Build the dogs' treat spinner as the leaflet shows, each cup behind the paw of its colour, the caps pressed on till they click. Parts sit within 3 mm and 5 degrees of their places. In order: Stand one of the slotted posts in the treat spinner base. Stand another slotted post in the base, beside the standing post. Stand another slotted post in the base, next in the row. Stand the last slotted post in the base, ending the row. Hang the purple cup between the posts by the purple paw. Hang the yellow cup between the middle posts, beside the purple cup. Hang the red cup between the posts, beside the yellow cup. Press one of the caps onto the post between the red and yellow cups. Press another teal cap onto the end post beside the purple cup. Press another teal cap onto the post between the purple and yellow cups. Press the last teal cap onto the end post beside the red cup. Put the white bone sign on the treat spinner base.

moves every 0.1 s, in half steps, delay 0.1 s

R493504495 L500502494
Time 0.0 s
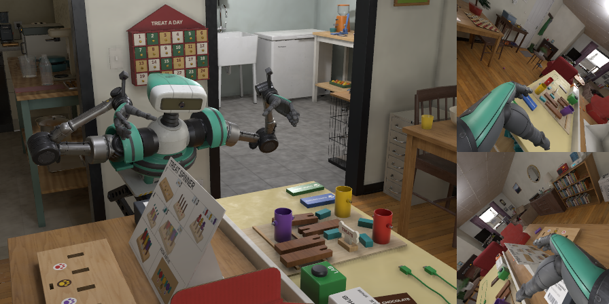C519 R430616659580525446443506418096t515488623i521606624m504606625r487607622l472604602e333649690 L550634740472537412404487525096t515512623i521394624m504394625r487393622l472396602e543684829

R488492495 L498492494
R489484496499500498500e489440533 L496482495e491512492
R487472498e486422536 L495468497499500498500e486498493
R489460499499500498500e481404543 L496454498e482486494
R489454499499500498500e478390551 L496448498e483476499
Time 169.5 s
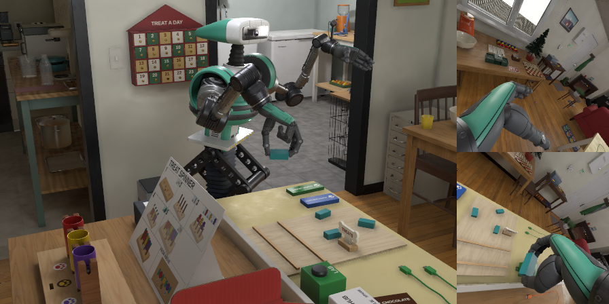C519 R532617589495598481600505499045t515514624i524573626m506573625r490543555l478542551e485612655 L637592802518538409404488476096t515512623i521394624m504394625r487393622l472396602e577641875

B471469487
B475473489
B480478491
B485483493
B491489496
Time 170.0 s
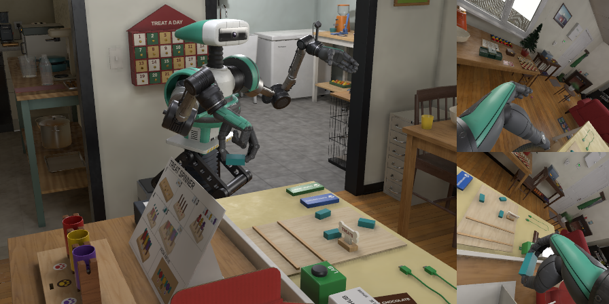C519 R504617580495598482600505495045t515514624i524573626m506573625r490543555l478542551e460612648 L618592789514538408403488480096t515512623i521394624m504394625r487393622l472396602e561642864

hold
B497496498
B494492496
B489485494
R491502481502500499500 B485478493
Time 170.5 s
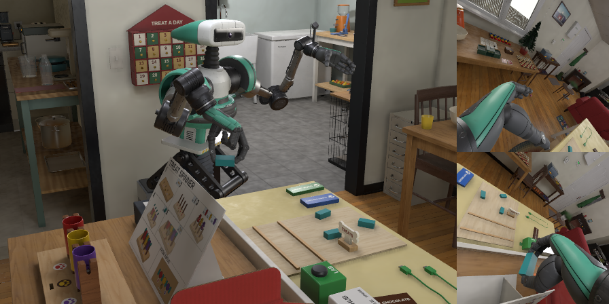C519 R498617578494598481600505494045t515514624i524573626m506573625r490543555l478542551e454612646 L615593786512538408403487482096t515512623i521394624m504394625r487393622l472396602e558642860

B481471491
B478466489
B476463487
B473460486
B471458485
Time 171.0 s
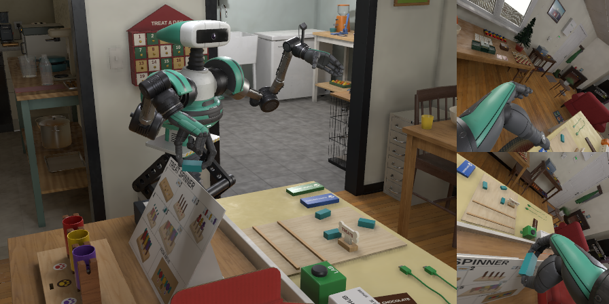C519 R475617568493598482599505491045t515514624i524573626m506573625r490543555l478542551e434612639 L598592772509538408402487485096t515512623i521394624m504394625r487393622l472396602e545641849

B470456485
B470456484
B471454483
B473453481
B475458485
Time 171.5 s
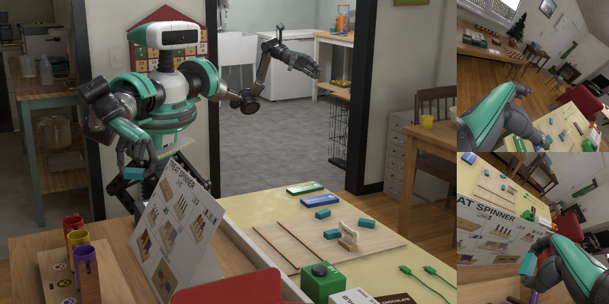C519 R437617556493598483599504485045t515514624i524573626m506573625r490543555l478542551e404612630 L571590753505538408401489490096t515512623i521394624m504394625r487393622l472396602e525642834

R530502498 L531516502 B476465489
B479471491
B482476492
R495502491502500499500 B485481493
B489487495
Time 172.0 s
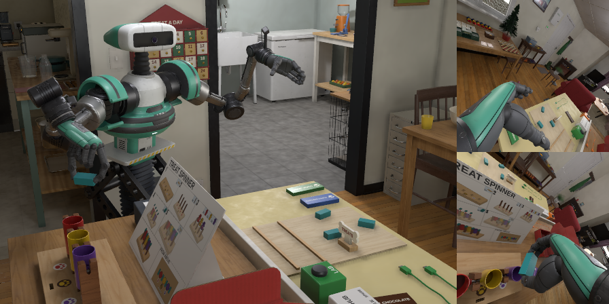C519 R412616548492598482598505481045t515514624i524573626m506573625r490543555l478542551e379613622 L554592739500538407401488495096t515512623i521394624m504394625r487393622l472396602e508644820

B495493498
hold
hold
R505500493
hold
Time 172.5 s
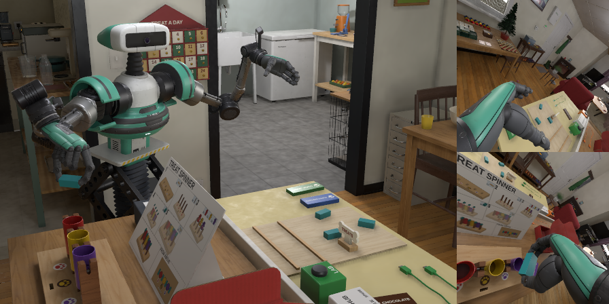C519 R406617546492598483598505481045t515514624i524573626m506573625r490543555l478542551e374613621 L550593736500538407401487495096t515512623i521394624m504394625r487393622l472396602e504644818

hold
hold
hold
R505502493500498500500 L506504498
R500506500500490500500 L505504496500500500500
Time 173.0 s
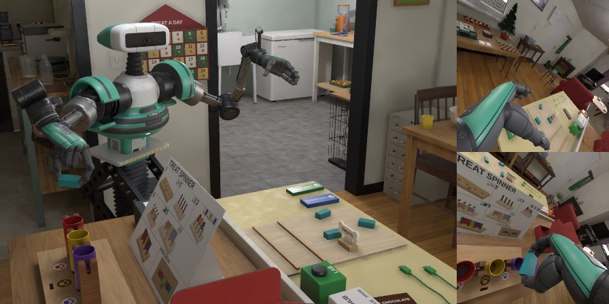C519 R405617546492598483598505481045t515514624i524573626m506573625r490543555l478542551e374613621 L549592736500538407401488495096t515512623i521394624m504394625r487393622l472396602e504644818

R494516508500480497500
R487532519499470496500
R485548529499464496500t504536491i497481495m500483494 L503500497
R486562533499462498500t504538490i497479495m500482494
R488570532499462498500t505542487i497477494m499480493
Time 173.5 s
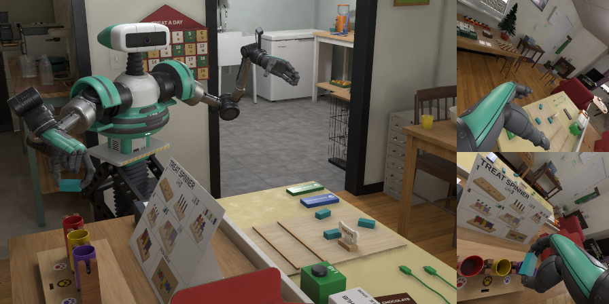C519 R403623552497598481600503500045t515514625i524573626m507573625r490543555l478542551e367619623 L550593736500538408401488495096t515512623i521394624m504394625r487393622l472396602e504644818

R491576526500462497500t505546484i497475493m499479492e444544530
R492580518500464497500t505548482i497474491m499478491e453538528
R497578508500468497500m499478491e461530523
R498572501502474499500t504545485i498476493m498479492e474528519
R502560496502482499500t503537490i498480495m498483494e483526514
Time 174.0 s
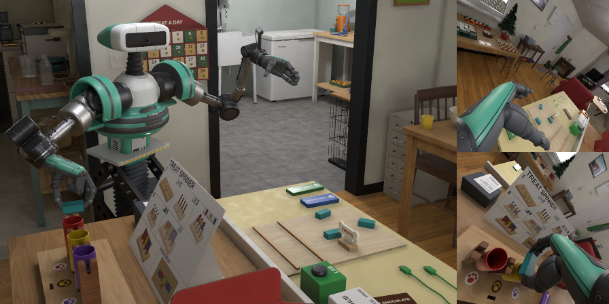C519 R400642560506598479595501531044t516514624i523573626m508573625r490543555l478542551e358628628 L550593736500538407401488495096t515512623i521394624m504394625r487393622l472396602e504644818

R505546493502486499500t503535490i498481495m499484494
R506528492
hold
hold
Rt501536491i499481495
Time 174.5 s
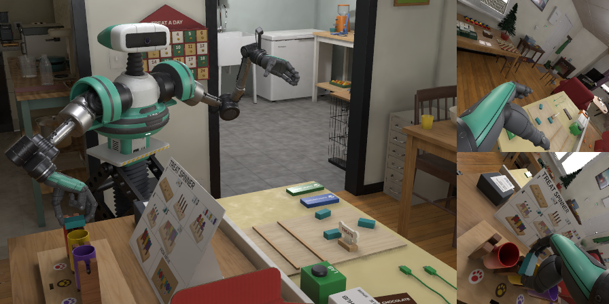C519 R400652561508598480592500540045t517514624i522573626m507573625r490543555l478542551e358631629 L550593736500538408401488495096t515512623i521394624m504394625r487393622l472396602e504644818

hold
hold
hold
R508500491
hold
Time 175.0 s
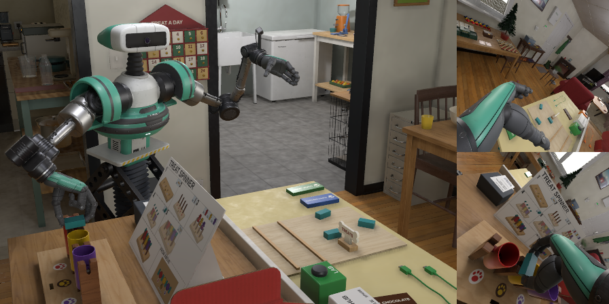C519 R400651561508598480592500540045t515513624i523573626m507573625r490543555l478542551e358631629 L550593736500538408401488495096t515512623i521394624m504394625r487393622l472396602e504644818

hold
hold
R505510490503498500500
R502516490506496500500
R505518490
R505516490
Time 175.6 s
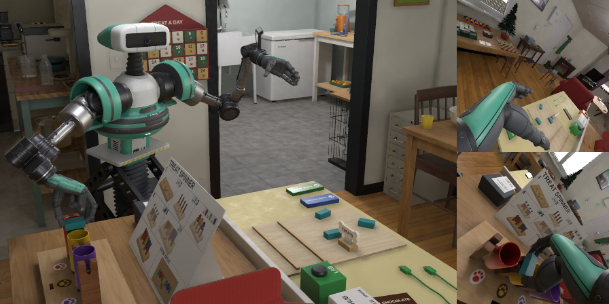C519 R400653561508598482591500542045t515513624i523573626m507573625r490543555l478542551e359631628 L550593736500538408401488495096t515512623i521394624m504394625r487393622l472396602e504644818

R505512496
R501508502498500501500
R502508506488498495500
R501510504477498488500
R500512500474500488500
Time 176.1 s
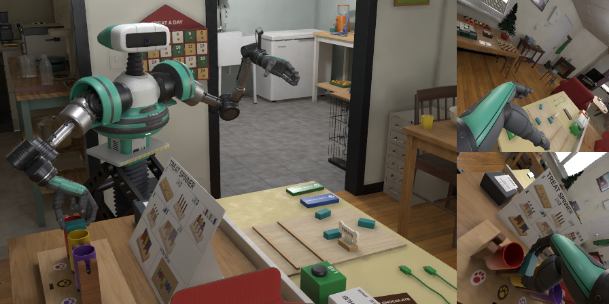C519 R400655563511597477591500542045t515513624i523573626m507573625r490543555l478542551e357634630 L550593736500538408401488495096t515512623i521394624m504394625r487393622l472396602e504644818

R500514497479500491500t502538489i498481495
R505516493488500495500t503543487i498479494m499481493
R508518491t502536491i498482496m499484495
R508518491
R506522492t504538490i499481495m499483494e486510515
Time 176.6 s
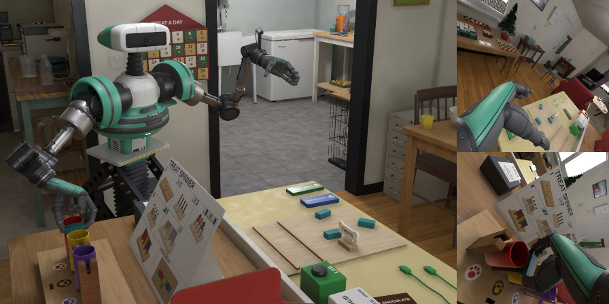C519 R399657562516592464591500542044t514514624i523573626m507573625r490543555l478542551e354643636 L550593736500538407401488495096t515512623i521394624m504394625r487393622l472396602e504644818

R508528491t505542487i499478494m499481493
R506532489t506546484i498476493m499479492
R506532489504498502500t507548482i498475492m499478491
R506530489t506548483m500478492
R506522492
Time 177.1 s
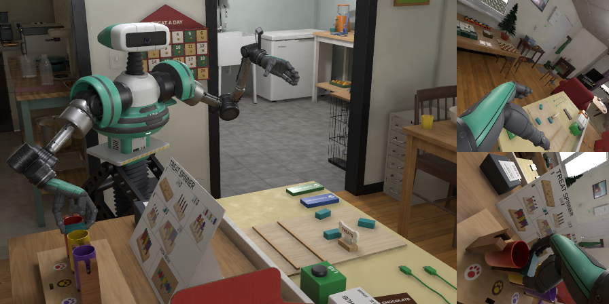C519 R399658562516592463591501542044t513514624i523572625m505573625r490543555l478542551e354643636 L550593737500538407401488495096t515512623i521394624m504394625r487393622l472396602e504644818

R505512493
R503506495
R505500496
R505494496
R505492496
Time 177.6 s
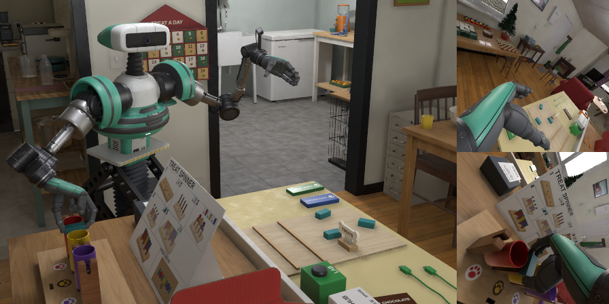C519 R399657562516592465591501542044t514513624i524572625m507573625r490543555l478542551e353642636 L550593736500538408401488495096t515512623i521394624m504394625r487393622l472396602e504644818

R506492495
hold
hold
hold
R505494496
R506488495
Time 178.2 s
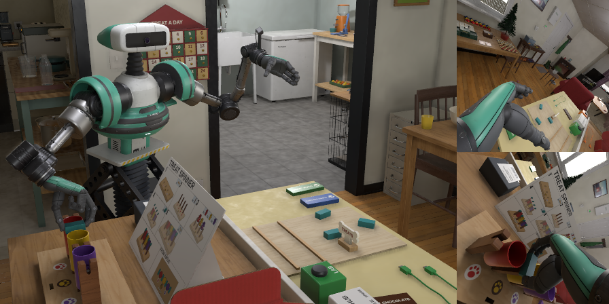C519 R399656562516592465591500542044t514513624i524572625m507573625r490543555l478542551e353641636 L550593736500538408401488495096t515512623i521394624m504394625r487393622l472396602e504644818

R509488492510500502500
R512496487521502506500t505542487i497480494m498481493
R513498481525502507500t504536491i498483496m498484495
R511500480523504509500
R508506485515502505500
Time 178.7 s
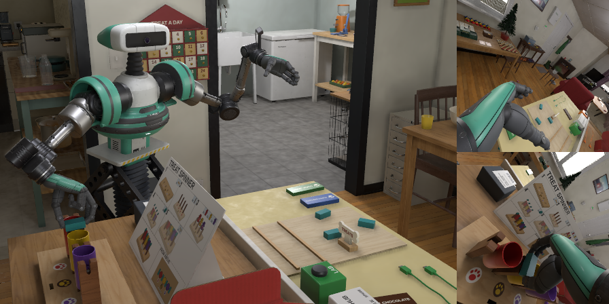C519 R399653561512596475591499541044t513513624i523572625m506573625r490543555l478542551e355634631 L550593736500538408401488495096t515512623i521394624m504394625r487393622l472396602e504644818

R508510491
R506510498
R503508503499500498500
R501508504488500495500
R501512504477500488500
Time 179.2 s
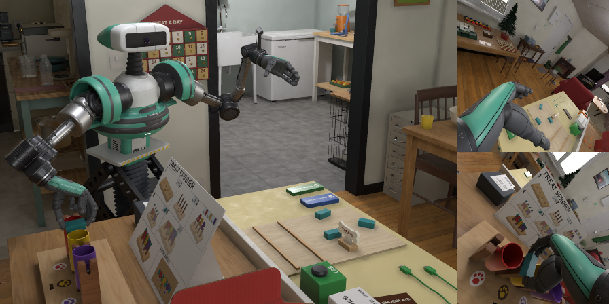C519 R400655562510598481592499540045t513513624i524573626m506573625r490543555l478542551e356633630 L550593736500538408401488495096t515512623i521394624m504394625r487393622l472396602e504644818

R498514501474500488500
R500514497478500490500t504538490i498481495m500483494
R505516493t505542488i497479494m500480493
R506518492t504536491i498482495m499484494
R508518491500498500500
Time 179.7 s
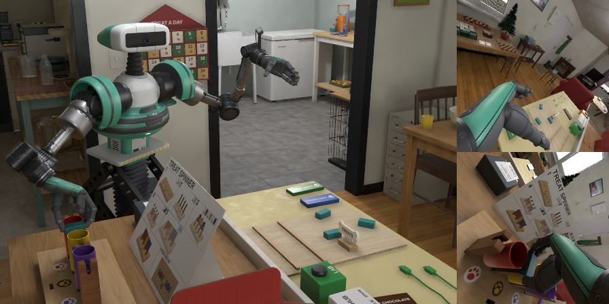C519 R399657562517592464592498539044t513513624i524573626m507573625r490543555l478542551e353644637 L550593736500538407401488495096t515512623i521394624m504394625r487393622l472396602e504644818

R509522492t505540489i498480494m499481493
R508526491t506544486i498478493m499479492
R508530491t507548483i498476492m499478491
R508530491
Rm500478492
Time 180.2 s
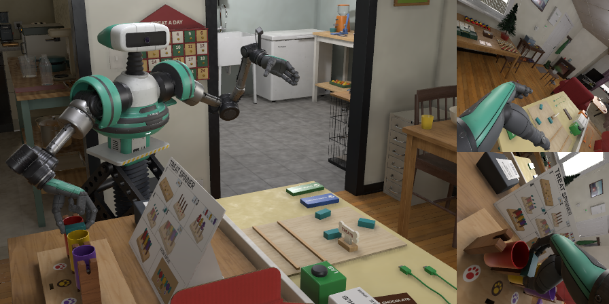C519 R399658562518591462592499540044t512513624i524572625m506573624r490543555l478542551e353644637 L550593737500538407401488495096t515512623i521394624m504394625r487393622l472396602e504644818

Ri497477493
hold
R505530490
R506532489
R506536489
hold
R506534489
R506526492
R505516493
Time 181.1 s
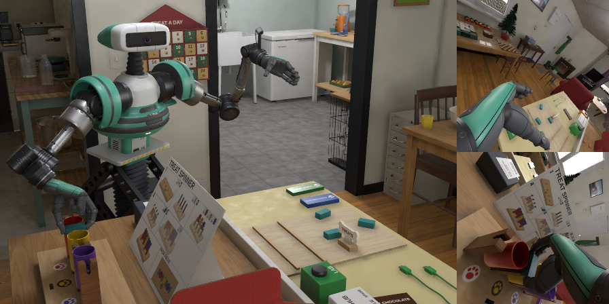C519 R399658562518591462592499539044t511513624i523572625m506573624r490543555l478542551e353644638 L550593737500538407401488495096t515512623i521394624m504394625r487393622l472396602e504644818

R503506495
R505498496
R505492496
R506490498
R507492496t505541488i498479494m499481493
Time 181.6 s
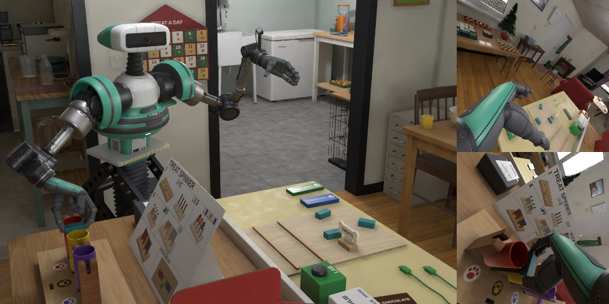C519 R399656562517591463592499540044t513513624i523572625m507573625r490543555l478542551e353643637 L550593736500538408401488495096t515512623i521394624m504394625r487393622l472396602e504644818

Rt504536491i499482495m499484495
R506502495
hold
hold
R505498496
R506494495503500500500
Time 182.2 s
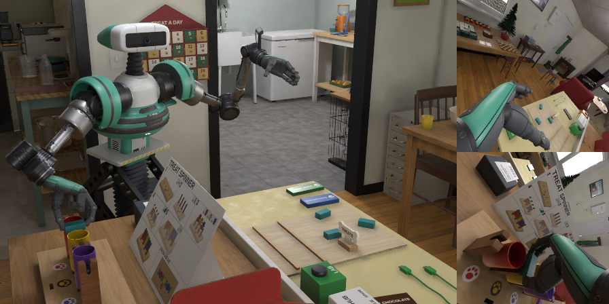C519 R399655562517591464592499540044t513513624i524572625m506573625r490543555l478542551e353643637 L550593736500538408401488495096t515512623i521394624m504394625r487393622l472396602e504644818

R509492489511500504500
R511496485521500509500
R514498483526500512500
R511500482525500510500
R508504485517500507500
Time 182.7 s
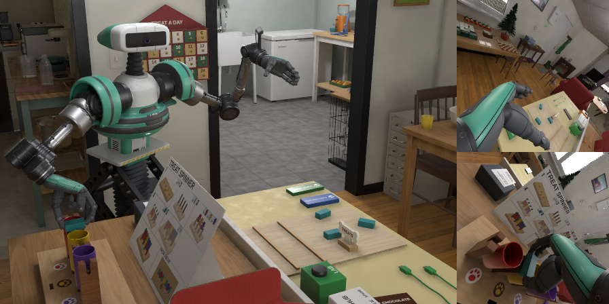C519 R399654561512596475592499539044t513513624i524572625m506573625r490543555l478542551e355635632 L550593736500538408401488495096t515512623i521394624m504394625r487393622l472396602e504644818

R508510491
R505510496
R501508502497500497500
R501508504486498493500
R501512504475498490500
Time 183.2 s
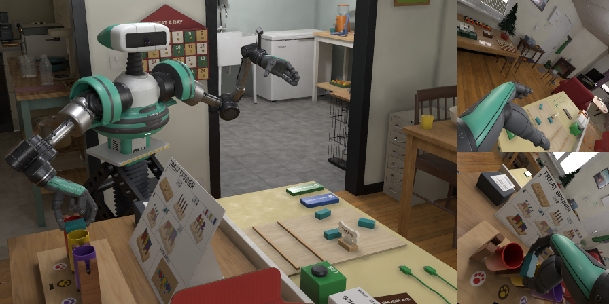C519 R399655562510598481592498539044t513513624i524572625m506573625r490543555l478542551e356633630 L550593736500538408401488495096t515512623i521394624m504394625r487393622l472396602e504644818

R500514503475500490500
R500516497479500491500t504538490i497481495m499483494
R505520493488500495500t504543487i497479494m499481493
R508522491t505547485i497477493m499479492
R508520491t505545485
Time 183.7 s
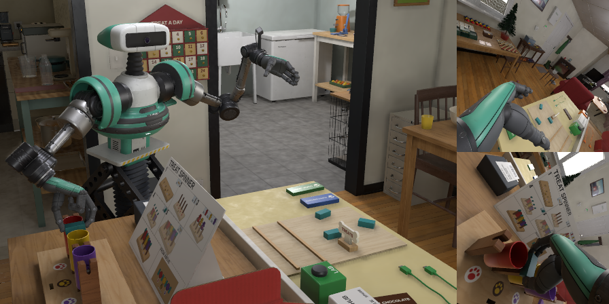C519 R399657563517591463592499539044t513513624i524572625m506573625r490543555l478542551e352643638 L550593736500538407401488495096t515512623i521394624m504394625r487393622l472396602e504644818

R506524492503498500500t506546485
R508530491t507548483i498476492m500478491
R508534488
R506536489i498476493m500478492
R506534489
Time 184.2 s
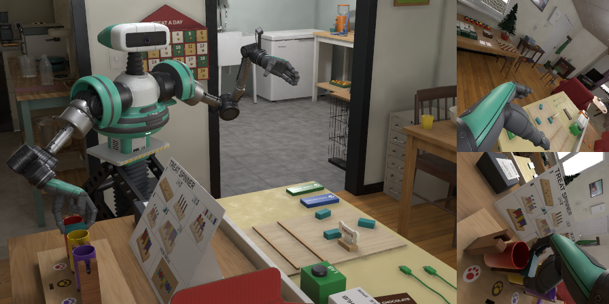C519 R399658562518591462592499539044t511513624i523572625m506573624r490543555l478542551e353644638 L550593737500538407401488495096t515512623i521394624m504394625r487393622l472396602e504644818

R506526492
R505518493
R505512493
R505506496
R505506496
